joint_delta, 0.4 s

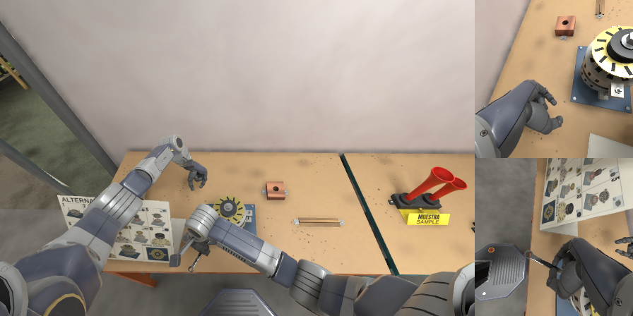R joints -31 20 -32 78 13 -83 4, 283 122 127, -26 -32 -91, 46 79 -41, 0, tips 18 35 107, 19 55 108, 7 45 63, -10 43 56, -22 42 51. L joints 16 55 -56 26 -114 72 133, 552 180 112, -44 15 -88, -53 75 39, 14, tips 15 -26 124, 15 -68 125, 7 -43 74, -10 -41 66, -22 -39 59. Torso joints 831. Base. Head 0 50. Camera 112 2 838, 64 0 -77, 0 -100 0

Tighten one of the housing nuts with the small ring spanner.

R472584511389548518488499t501507496i501495498m500500501r500500500l501500500 L501499500502500500501499t500500501i500501500m499500500r500500500l501501500 B500500500
